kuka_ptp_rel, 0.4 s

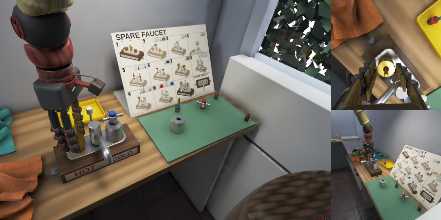R joints -43 24 39 87 0 30 -31, 440 384 963, 0 0 -100, 96 -27 0, 46. Torso joints 380. Camera 57 256 1350, 76 -20 -62, -19 -98 9

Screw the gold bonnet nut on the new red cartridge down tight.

PTP_REL {A1 -0.09, A2 -0.05, A3 0.11, A4 0.11, A5 -0.03, A6 -0.29, A7 -6.76}
GRIP(27.2)
